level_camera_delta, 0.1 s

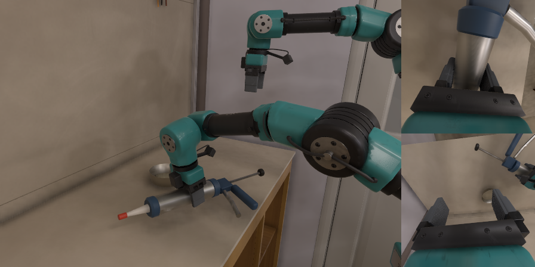R 183 139 994, -1 100 -1, -37 -2 -93, 90. L -8 422 757, 20 97 14, 59 0 -81, 49. Camera 480, 1 30 95, 100 -4 0

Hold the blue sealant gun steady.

R474524486492507506493 L509495487500524499491
